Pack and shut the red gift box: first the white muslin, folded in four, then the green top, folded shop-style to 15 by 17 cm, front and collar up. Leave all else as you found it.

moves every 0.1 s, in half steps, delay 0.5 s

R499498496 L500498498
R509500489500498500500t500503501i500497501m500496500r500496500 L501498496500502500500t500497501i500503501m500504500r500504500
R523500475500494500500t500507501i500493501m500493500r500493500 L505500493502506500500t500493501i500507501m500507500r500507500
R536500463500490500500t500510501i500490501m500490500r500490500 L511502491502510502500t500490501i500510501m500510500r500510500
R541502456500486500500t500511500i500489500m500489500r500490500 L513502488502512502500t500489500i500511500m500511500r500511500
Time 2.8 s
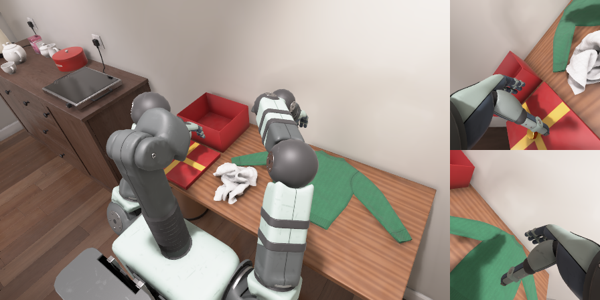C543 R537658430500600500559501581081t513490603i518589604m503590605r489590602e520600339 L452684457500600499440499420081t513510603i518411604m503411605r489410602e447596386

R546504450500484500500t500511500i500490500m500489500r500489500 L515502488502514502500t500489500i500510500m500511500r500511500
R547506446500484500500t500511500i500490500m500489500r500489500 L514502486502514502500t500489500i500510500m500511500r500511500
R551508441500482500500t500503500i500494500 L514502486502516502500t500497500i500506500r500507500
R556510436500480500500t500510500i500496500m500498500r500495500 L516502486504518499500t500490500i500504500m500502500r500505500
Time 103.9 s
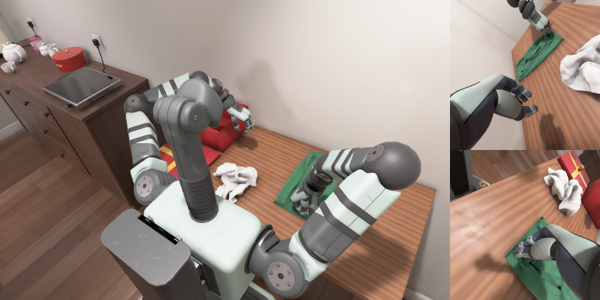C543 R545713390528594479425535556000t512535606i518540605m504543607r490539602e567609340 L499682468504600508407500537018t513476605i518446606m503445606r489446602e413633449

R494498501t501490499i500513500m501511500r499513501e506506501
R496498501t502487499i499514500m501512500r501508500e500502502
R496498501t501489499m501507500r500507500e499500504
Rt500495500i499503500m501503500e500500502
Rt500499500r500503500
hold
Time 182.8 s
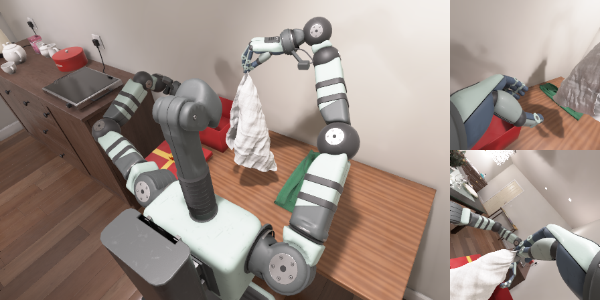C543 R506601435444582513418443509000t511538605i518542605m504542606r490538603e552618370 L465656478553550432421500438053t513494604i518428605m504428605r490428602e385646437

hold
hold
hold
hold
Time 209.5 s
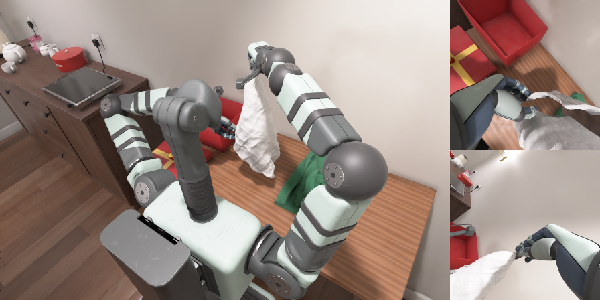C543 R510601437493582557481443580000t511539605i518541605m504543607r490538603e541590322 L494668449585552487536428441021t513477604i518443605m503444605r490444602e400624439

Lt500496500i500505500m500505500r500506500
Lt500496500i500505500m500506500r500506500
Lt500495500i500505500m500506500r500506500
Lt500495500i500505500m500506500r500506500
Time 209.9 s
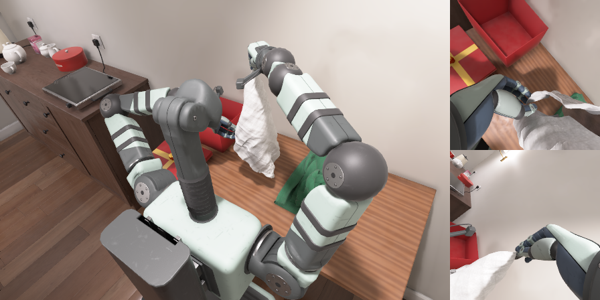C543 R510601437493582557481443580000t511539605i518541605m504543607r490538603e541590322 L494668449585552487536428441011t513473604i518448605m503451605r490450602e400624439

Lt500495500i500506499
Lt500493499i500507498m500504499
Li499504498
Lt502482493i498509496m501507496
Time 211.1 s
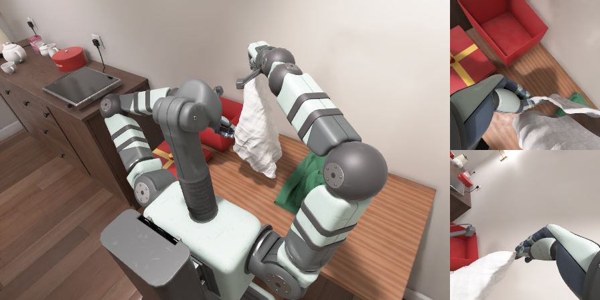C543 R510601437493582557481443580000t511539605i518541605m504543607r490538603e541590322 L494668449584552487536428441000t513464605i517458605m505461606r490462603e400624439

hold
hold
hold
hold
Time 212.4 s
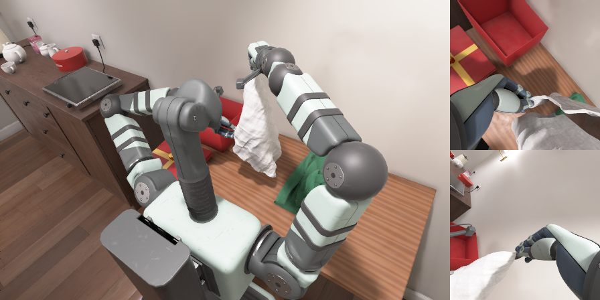C543 R510601437493582557481443580000t511539605i518541605m504543607r490538603e541590322 L494668449585552487536428441000t512463604i518458605m504462606r490462603e400624439

R501500496500490498500e526510511 L491492505508504501500
R501500496500488498500 L491492505508506501500
R503500496500488498500e523512509 L491492505508506501500
R503500496502488498500 L489490505510506501500
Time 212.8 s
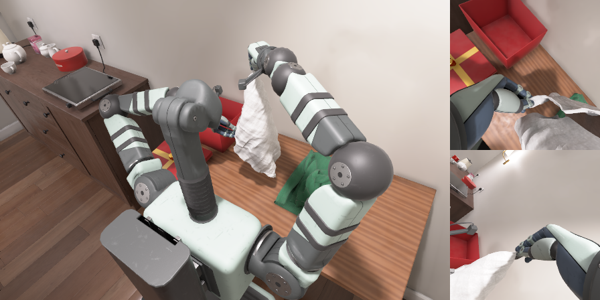C543 R510601437492582557477443579000t511539605i518541605m504543607r490538603e544591323 L493667450584553487535429438000t512463604i518458605m504462606r490462603e399624438

R505500495502486498500 L489490505510506503500
R503500494500486498500 L489488505510508503500
R505500493500486498500 L489488505510508503500
R505500495501486496500 L487486508510508501500
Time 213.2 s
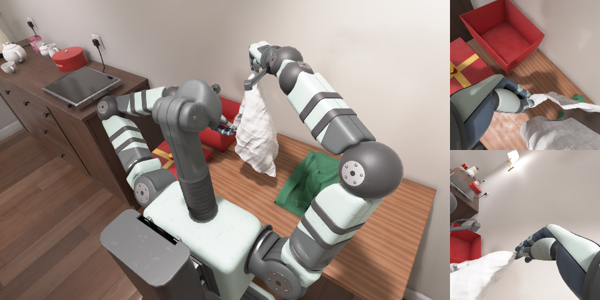C543 R511601436489582556471443577000t511539605i518541605m504543607r490538603e548593325 L491666452583554486533433433000t513463604i518457606m504462605r490462603e397625438

R505502495501484496500 L487486508510508501500
R505502493502484498500 L487486506510508503500
R505502493500484498500 L489484505512508502500
R507502493499484496500 L489482507512508502500
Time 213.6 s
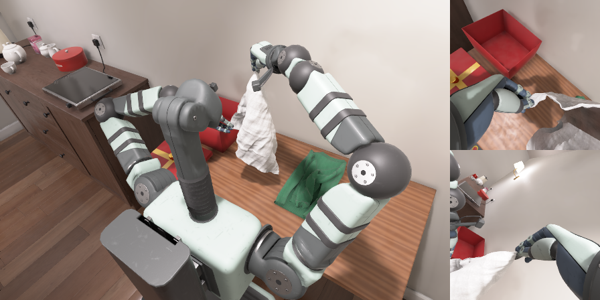C543 R512601436485582555462444574000t511539605i518541605m504543607r490538603e552595326 L488664454581556486530439427000t513462604i518457606m504462605r490462603e395626437

R507504493501482496500 L487482508512510502500
R505504493501482496500 L489482505512510500500
R505504493499482496500 L489480505512510500500
R507504493499482496500 L489480507512508502500
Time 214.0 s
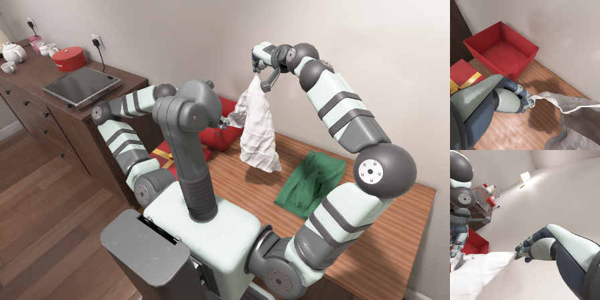C543 R513602435480582554453444568000t511539605i518541605m504543607r490538603e556597327 L485661456580559486526445421000t513462604i518457606m504462605r490462603e392628436

R509504493501482496500 L489480505514508502500
R509504493502482498500 L491478505514510502500
R507504491500482498500 L491478505512510502500
R507506491501484496500 L491478505512510502500
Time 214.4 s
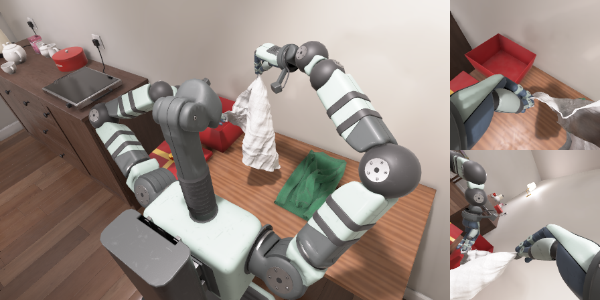C543 R514603435476583551443446561000t511539605i518541605m504543607r490538603e559599330 L482657458578561486521453414000t513462604i518457606m504461606r490462603e390629435

R507506493503484494500 L490476503513512504500
R509508491503484494500 L490474503511512505500
R509510491503482496500 L492474503511512505500
R511512491503484496500 L492474503511512507500
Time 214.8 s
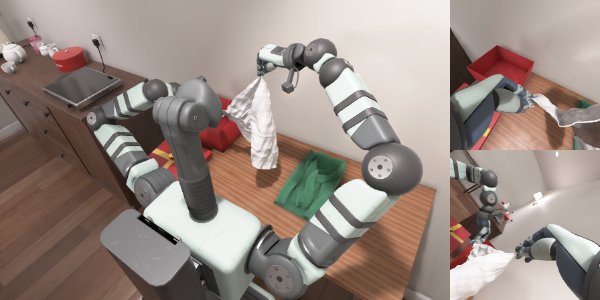C543 R515604434472583548433447553000t511539605i518541605m504543607r490538603e562602332 L480653460576563486515462409000t513462604i518457606m504461606r490462603e388631434

R511512491503484496500 L493474505511512507500
R509514489501484496500 L494474503509512505500
R509514489501484496500 L494472503509512505500
R509514491503486496500 L494472503511510505500
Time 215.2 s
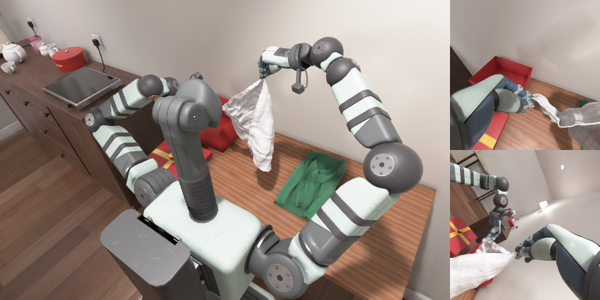C543 R517606432469584545425449543000t511539605i518541605m504543607r490538603e564604335 L478649462573567486508471405000t513462604i518457606m504461606r490462603e387631433

R511516491503486496500 L494474503511510505500
R511518489503484496500 L494472501509510505500
R511516491503486496500 L494472501509510505500
R511516491501486496500 L494472501508510503500
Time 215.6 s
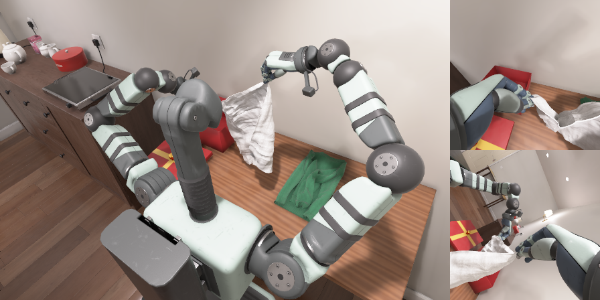C543 R519608431467584544420451533000t511539605i518541605m504543607r490538603e566606337 L476644463569571484501478403000t513462604i518457606m504461606r490462603e387629432

R511516489501488496500 L496474501508510503500
R509514491503488496500 L496476501509508505500
R509516491501488496500 L496476501509508505500
R509516491501488496500 L498476500506508503500
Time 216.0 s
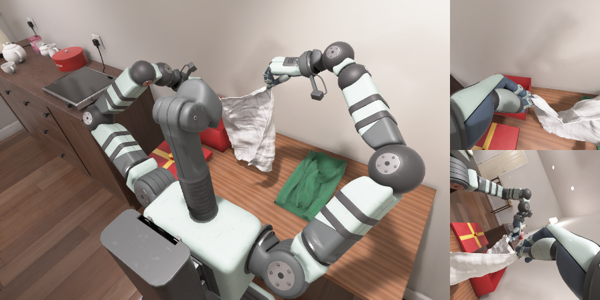C543 R521612429464584541414453521000t511539605i518541605m504543607r490538603e568609338 L474638464564575484493485401000t513462604i518457606m504461606r490462603e388627431

R509514491501490496500 L498476498506508503500
R507512491502490498500 L498478498506508503500
R507512491502490498500 L498478498506506503500
R507512491502492498500 L498480498506506501500
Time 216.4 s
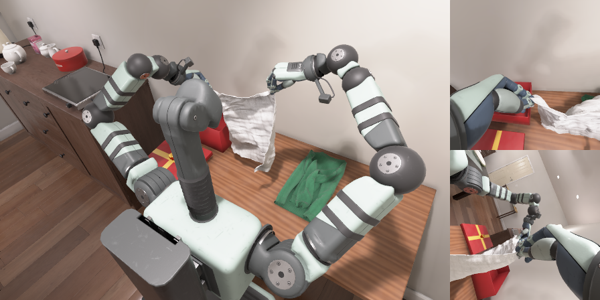C543 R523616428463584539411456512000t511539605i518541605m504543607r490538603e570611340 L473632465561578484486491401000t513462604i518457606m504461606r490462603e389624430

R507512491502492498500 L498482498504506501500
R505510493502492498500 L498484498504506503500
R505508493502494498500 L500486500504504503500
L500492498
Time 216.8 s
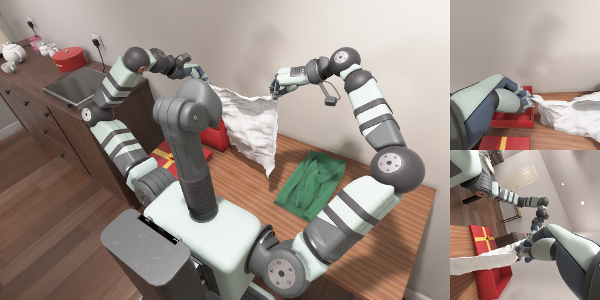C543 R525620426462585537409458504000t511539605i518541605m504543607r490538603e571613341 L472628466558580485480496402000t513462604i518457606m504461606r490462603e390621429

R501500496
hold
hold
R500500498
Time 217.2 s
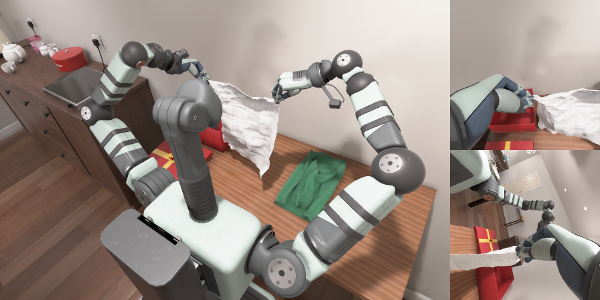C543 R526622425462585536409459498000t511539605i518541605m504543607r490538603e572614342 L472624466556581485476499403000t513462604i518457606m504461606r490462603e391619428

hold
hold
hold
hold
